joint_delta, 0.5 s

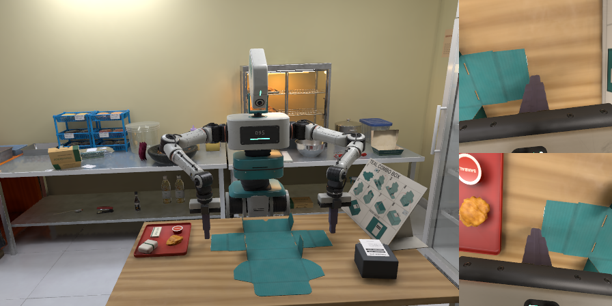R joints 93 45 -112 85 94 -71 40, 515 -278 42, 0 0 -100, 1 100 0, 0. L joints 85 45 -99 85 87 -77 41, 517 270 42, 0 0 -100, 1 100 0, 0. Torso joints 386. Base. Camera 1769 -197 768, -96 2 -27, 3 100 -3

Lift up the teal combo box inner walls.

R468500494504477530516500 L467495494492480530503500 B500500500
